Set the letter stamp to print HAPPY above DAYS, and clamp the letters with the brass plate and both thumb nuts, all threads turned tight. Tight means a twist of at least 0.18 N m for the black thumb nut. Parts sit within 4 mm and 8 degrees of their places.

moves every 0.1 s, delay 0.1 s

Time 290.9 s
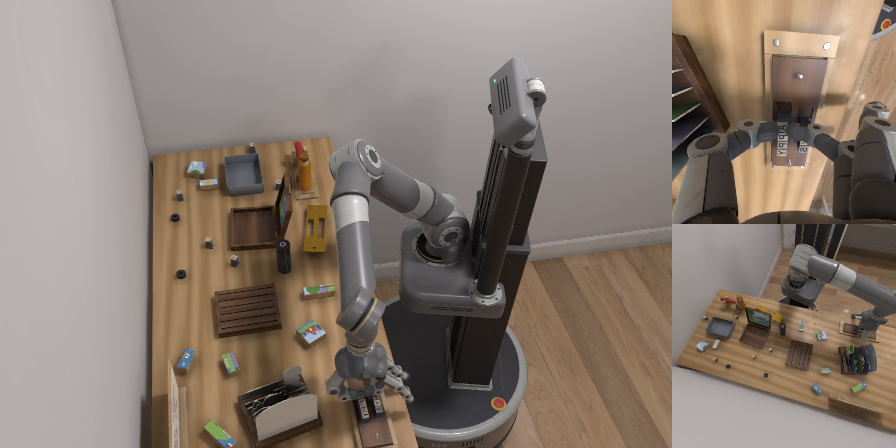C545 R521848459504600495598498519007t500482659i530609669m500512660r470605671e517764561

R501501498503501502500
R501501498504500503500
R501501499504500503500
hold
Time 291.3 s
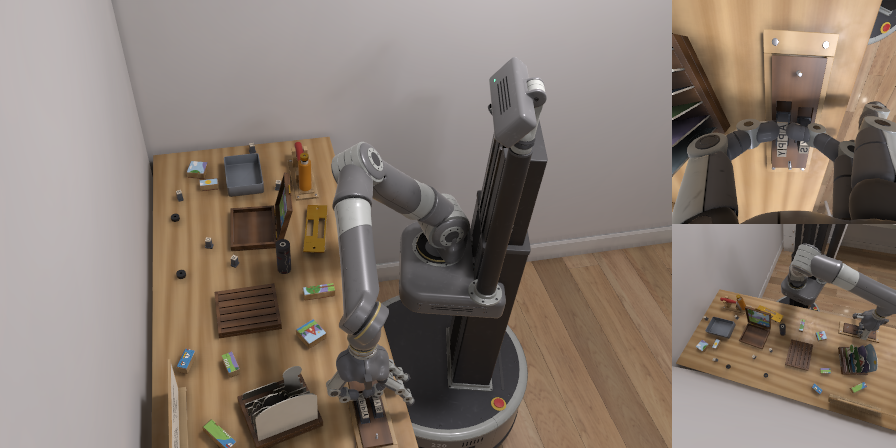C545 R521848458501600498598499518007t500482659i530609669m500513660r470605671e519764557

hold
hold
R500500500t500502499i500502498m500498499
Rt500500499i500501500m500499500
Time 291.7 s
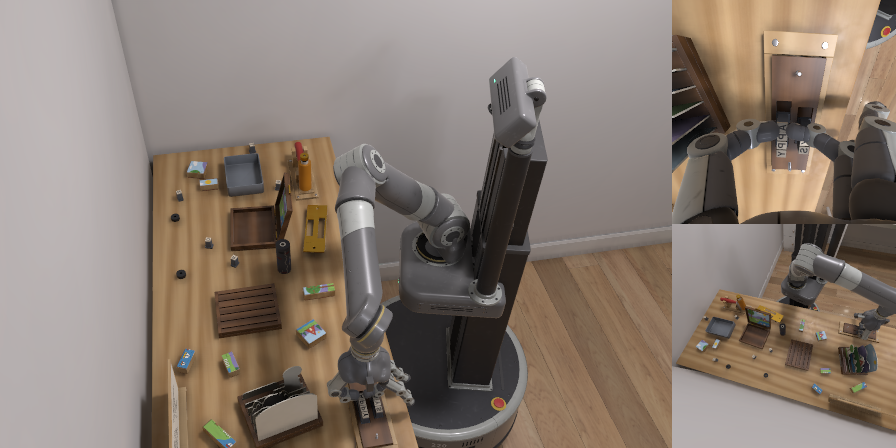C545 R521848458500600500598500518007t500482659i530609669m500513660r470605671e520764556

Rt500498500m500502500
Rt500497500i500502499m500503500
Rt500495500m500505500
Rt500492500i500505497m500510500r500506497
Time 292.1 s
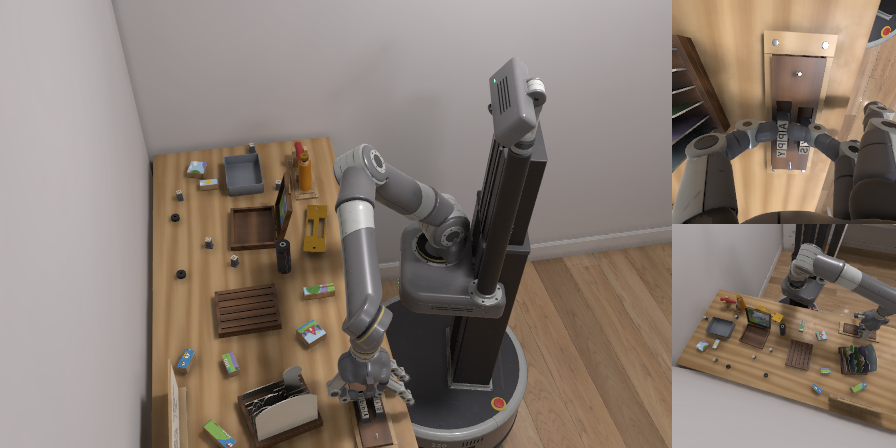C545 R521848458500600500598500518010t500480659i530610669m500514660r470605671e520764556

Rt500493499i500509493m500513500r500512493
Ri500509493m500513500r500513491
Ri500505496m500511500r500512491
Ri500505496m500508501r500509493
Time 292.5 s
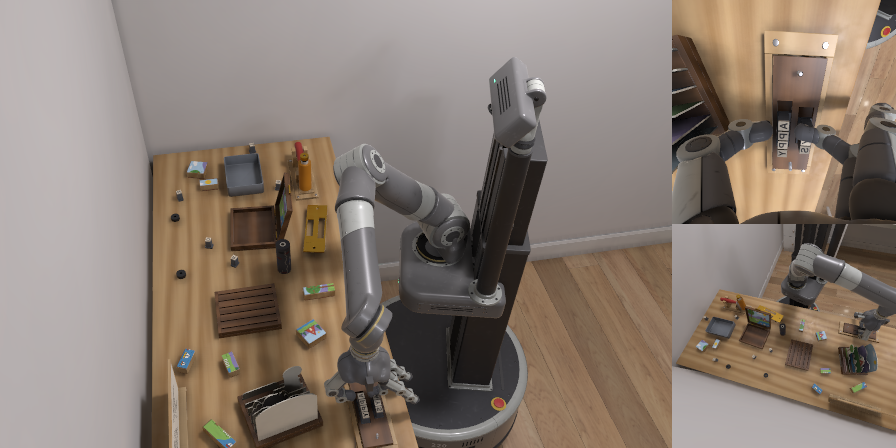C545 R521848458500600500598500518028t500473658i530616665m500524659r470616664e520764556

R500498500i500505496r500506495
R500492500r500503497
R500489500i500505496m500498501
R501489500t500501500i500505496m500495500r500504496
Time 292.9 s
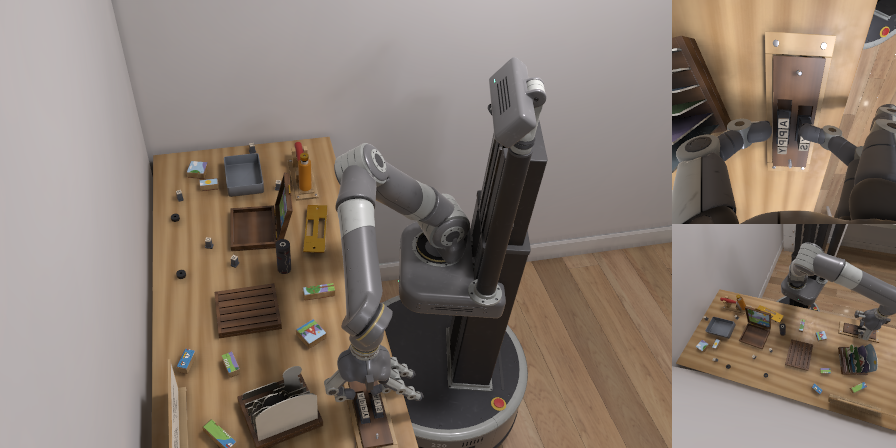C545 R521846458500600500598500518035t500473658i530620661m500530660r470621660e520764556

R499485501r500503497
R495476502499501501500m500496500
R488473505494506503500
R478475509488513505500r500503497e506485535
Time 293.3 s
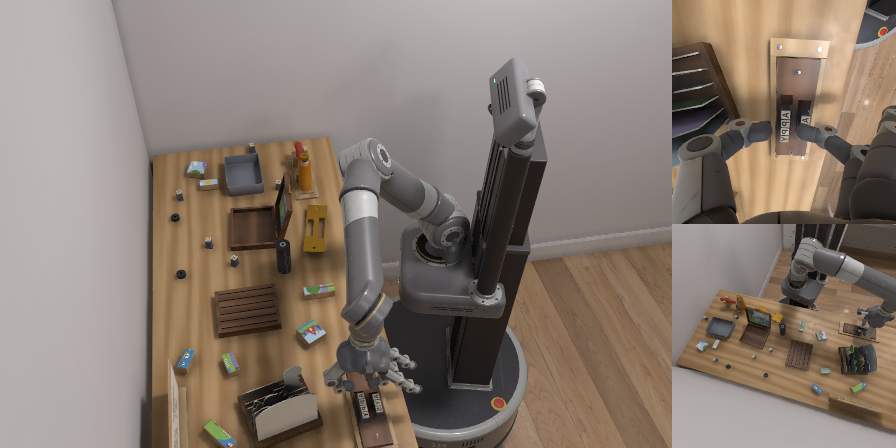C545 R520837459498600498599502516029t500473658i530624657m500525660r470620661e523761558

R470481514485518506500
R466487516484522505500r500503497
R465491517484524504500r500503497
R463494519485525503500r500503497
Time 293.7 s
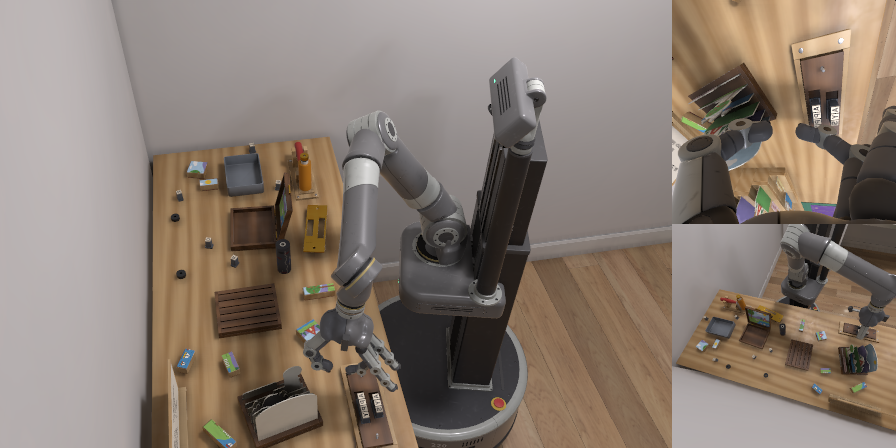C545 R506830464486597478598510485028t500474658i530624657m500525660r470619662e527754575

R463496521485526502500r500503497
R462497522486526501500r500503497e516491528
R461497524487526500500
R460498526488527498500
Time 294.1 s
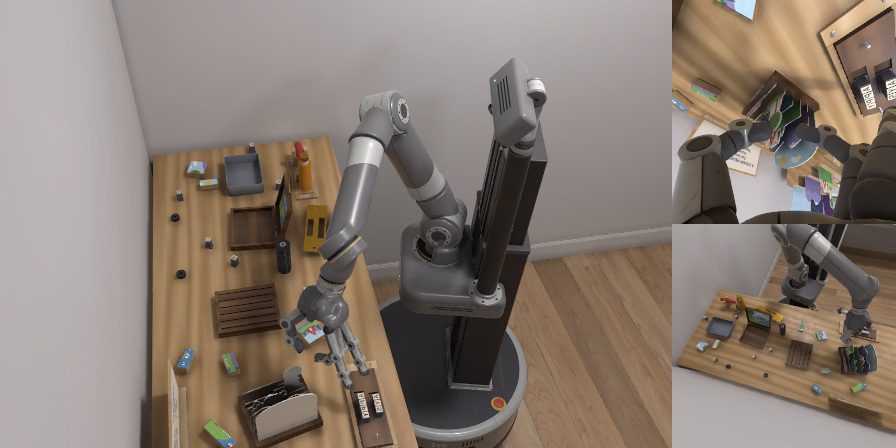C545 R489828473472590466584505445028t500474658i530625657m500525660r470616664e535749589

R461498528488527497500r500506495
R461499531489527497500r500506495
R461499533490527496500
R462499534491527494500r500505496
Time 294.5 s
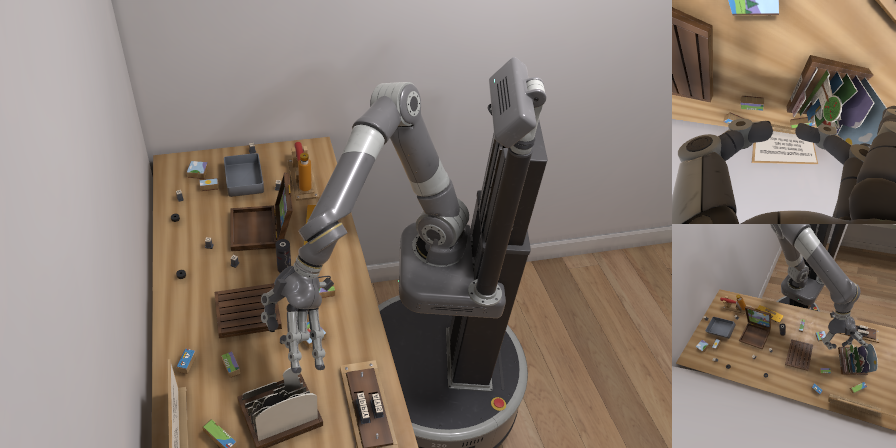C545 R471827486461585464554489416028t500474658i530625657m500525660r470618663e542746596

R462499536492528493500r500505496
R463499538492528494500r500505496
R465499539491527494500r500504496
R466499541491527494500r500503497e502500505
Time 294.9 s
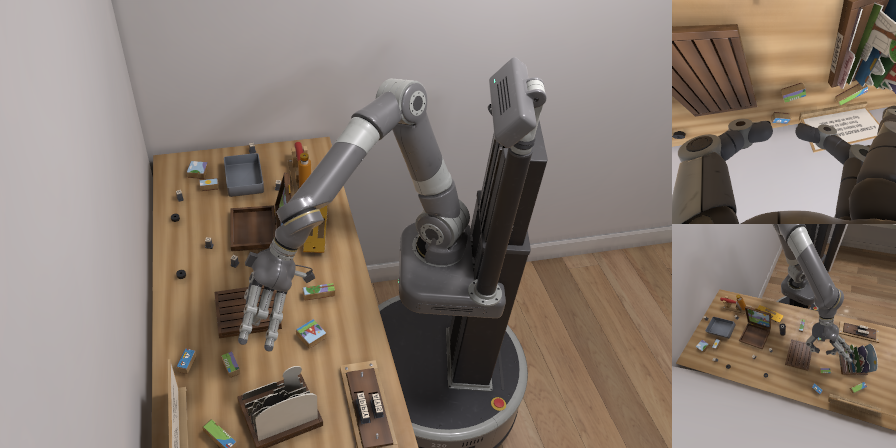C545 R454827503456585470512473405028t500474658i530625657m500525660r470622659e545745597

R467500543491528495500e502499504
R470500543491528495500
R471499545491527495500
R472500546492527494500
